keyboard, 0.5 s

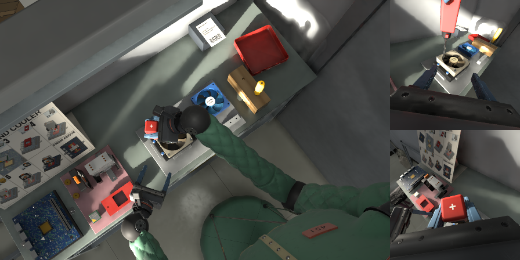R -149 1068 254, -74 67 4, 5 0 100, 42. L -132 1186 118, 28 38 88, 95 0 -30, 81. Base. Camera 2135, 0 97 23, 100 0 0

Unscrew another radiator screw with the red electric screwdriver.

R> a15 f7 w22 x10 L> d1 r1 s1
